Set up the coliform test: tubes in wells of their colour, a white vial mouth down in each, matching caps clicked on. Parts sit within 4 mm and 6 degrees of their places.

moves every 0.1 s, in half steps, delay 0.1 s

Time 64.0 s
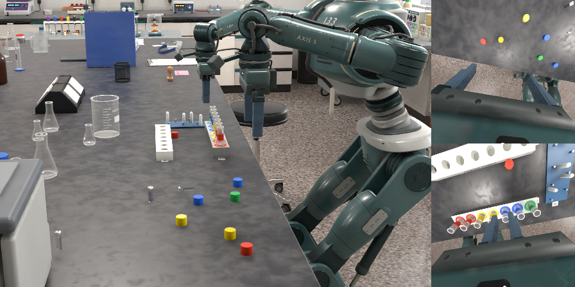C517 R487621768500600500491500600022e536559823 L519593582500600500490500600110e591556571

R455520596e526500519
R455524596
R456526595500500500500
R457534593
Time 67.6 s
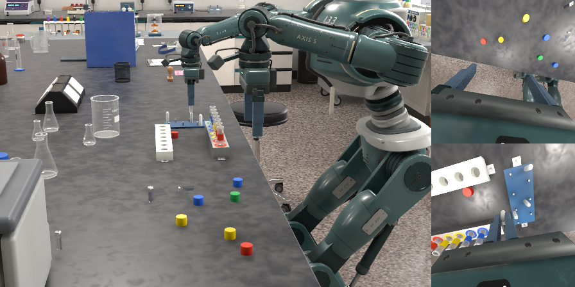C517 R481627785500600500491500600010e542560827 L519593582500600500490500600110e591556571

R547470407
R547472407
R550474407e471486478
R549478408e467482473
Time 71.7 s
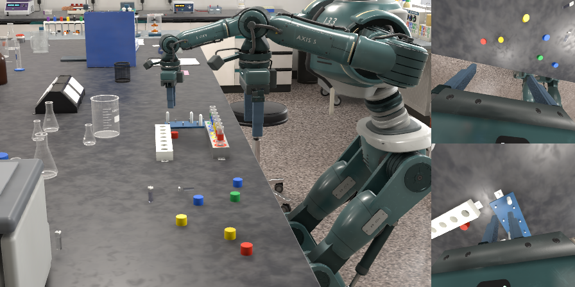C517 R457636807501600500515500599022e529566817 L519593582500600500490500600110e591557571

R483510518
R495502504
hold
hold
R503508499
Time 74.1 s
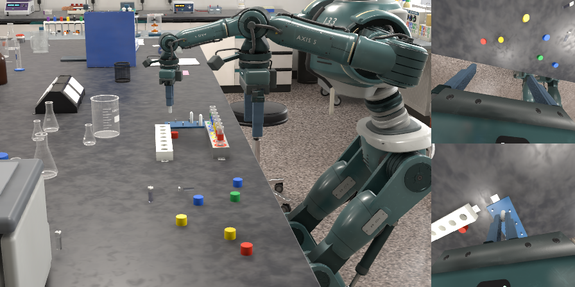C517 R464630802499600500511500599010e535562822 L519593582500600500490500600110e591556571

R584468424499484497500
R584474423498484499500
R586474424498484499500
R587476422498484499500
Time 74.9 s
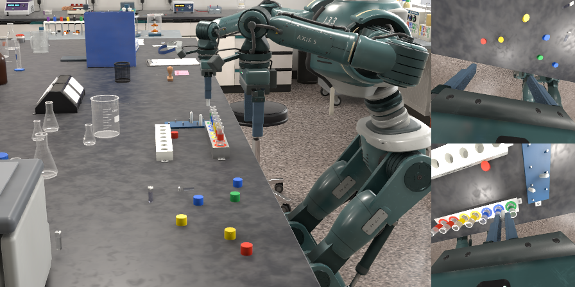C517 R496620773500600501491499600010e545559829 L519593582500600500490500600110e591556571

hold
R500500500498500499500
hold
hold
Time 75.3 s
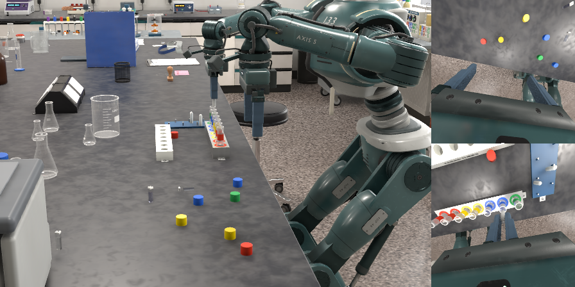C517 R497620772500600500490500600010e545559829 L519593582500600500490500600110e591556571

R498510499
R496520498
R498530499
R500534500e496502498 Le502500501
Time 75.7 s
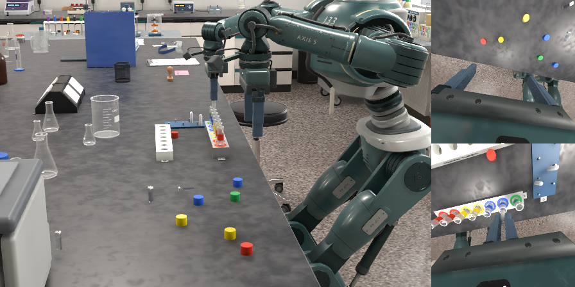C517 R496622772500600500490500600010e544560829 L519593582500600500490500600110e591556571

R500532500
R500524500
R500514500
hold
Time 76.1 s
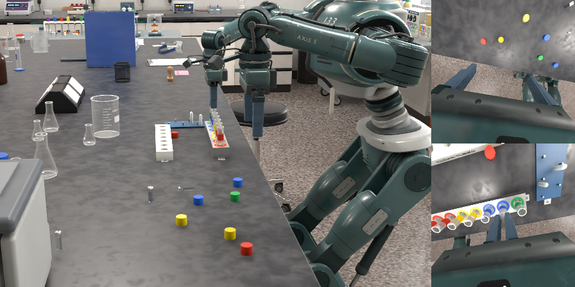C517 R497629772500600500490500600010e544561829 L519593582500600500490500600110e591556571

hold
hold
R500500500500500500512
hold
hold
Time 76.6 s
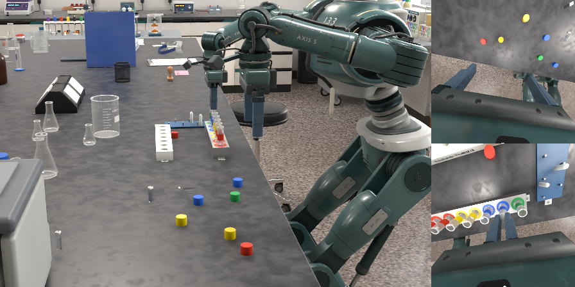C517 R496629772500600500490500600018e544561829 L519593582500600500490500600110e591556571

hold
R499490502
R498470504
R488464523
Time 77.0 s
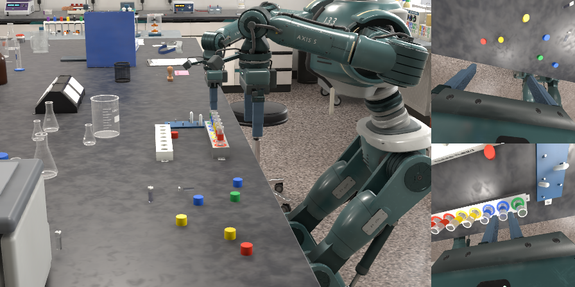C517 R496626773500600500490500600022e544560829 L519593582500600500490500600110e591556571

R471474555
R457498581
R450524593
R449542595
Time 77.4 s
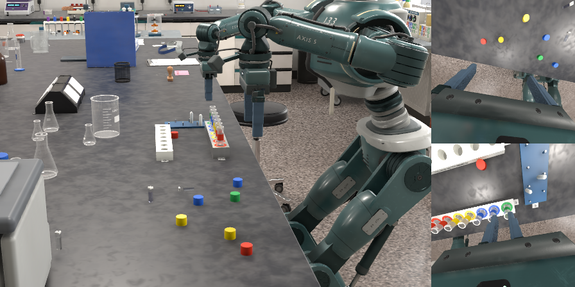C517 R490624785500600500490500600022e548560831 L519593582500600500490500600110e591556571

R452550594
R456552587
R460548574e488508493
R473534551e486502492
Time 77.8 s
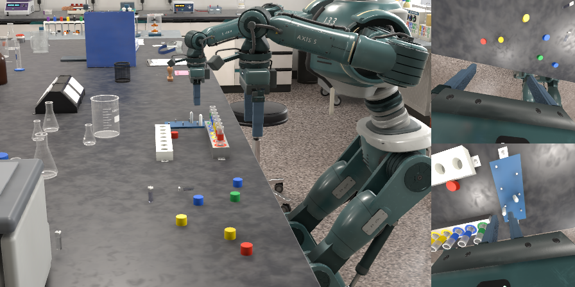C517 R479635806501600500490500600022e547563831 L519593582500600500490500600110e591556571

R487516525
hold
hold
hold
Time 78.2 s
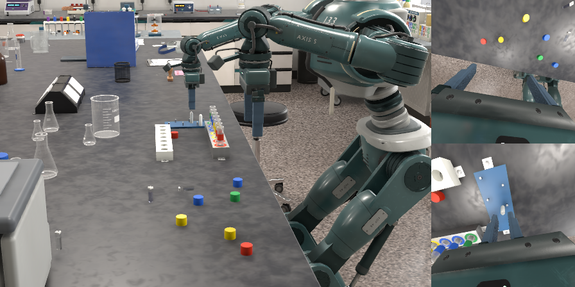C517 R477637809500600500490500600022e546563830 L519593582500600500490500600110e591556571

hold
R497510501
R497522501
R498532499
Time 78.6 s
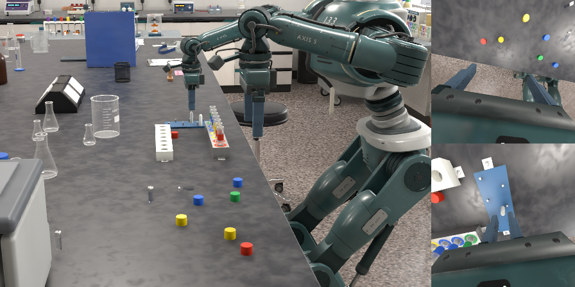C517 R477640809500600500490500600022e545564830 L519593582500600500490500600110e591556571

R500532500
R500522500
R500508500
hold
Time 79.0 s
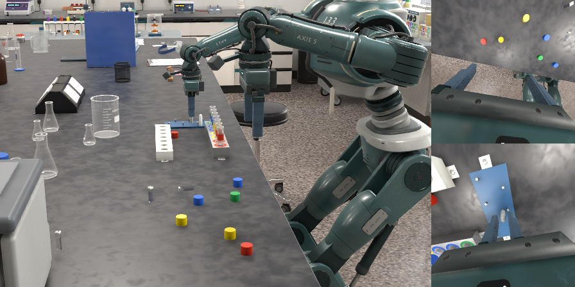C517 R477644809500600500490500600022e544565829 L519593582500600500490500600110e591556571

hold
R500500500500500500486
hold
hold
hold
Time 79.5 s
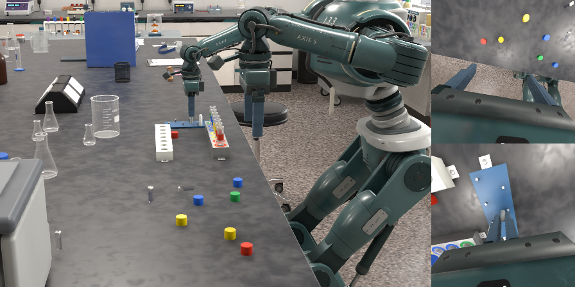C517 R477644809500600500490500600010e544565829 L519593582500600500490500600110e591556571

hold
R500500500500500500497
R500482500
R500452500
R507428483
R519422456
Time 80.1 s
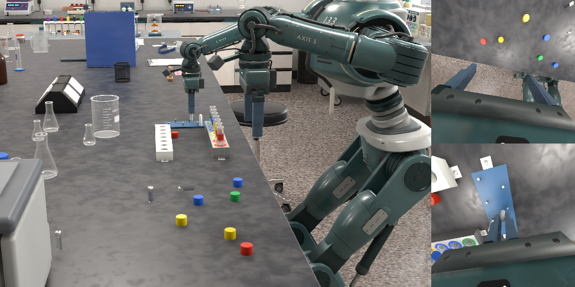C517 R477636808500600500490500600010e546563830 L519593582500600500490500600110e591556571

R531432430
R537450413
R542466405
R545474399e487488491
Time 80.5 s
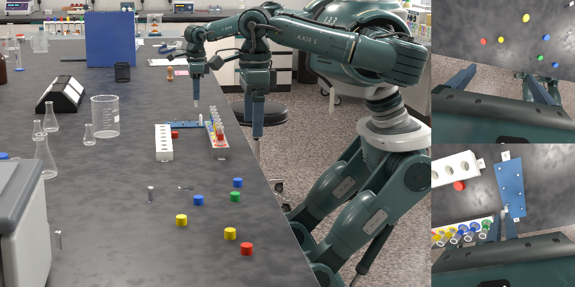C517 R485624790500600500490499600010e547560831 L519593582500600500490500600110e591556571

R546480397e479490489
R546484397e469492481
R542488405e463494476
R535490417e465494477
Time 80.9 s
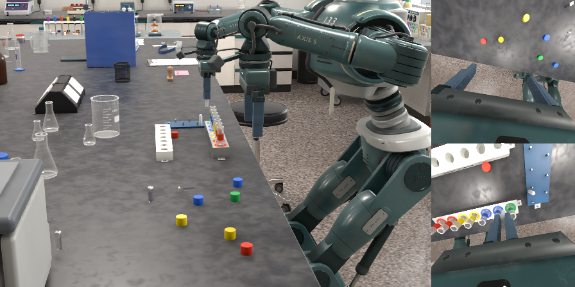C517 R494620769500600501490499600010e541558827 L519593582500600500490500600110e591556571

R527496442e474496481
R512500473e489494492
Re498496499
hold
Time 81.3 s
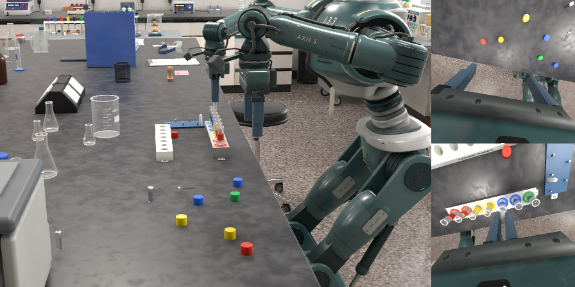C517 R498620762500600501490499600010e538557824 L519593582500600500490500600110e591557571

hold
R500508500
R500518500
R500528500
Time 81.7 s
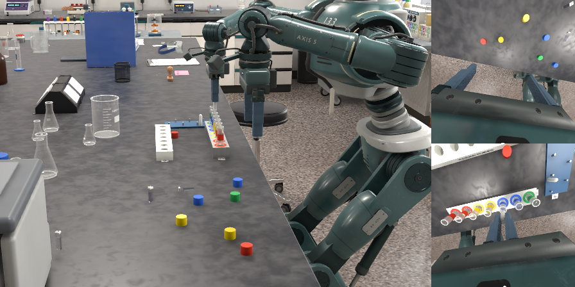C517 R498622762500600500490500600010e537558824 L519593582500600500490500600110e591556571

R500534500
R500534500
R500526500
R502514501
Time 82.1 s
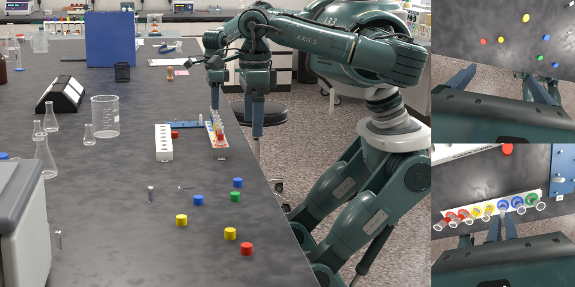C517 R498628762500600500490500600010e537560824 L519593582500600500490500600110e591556571

hold
R500500500
hold
R500500500500500500512
hold
R500500500
hold
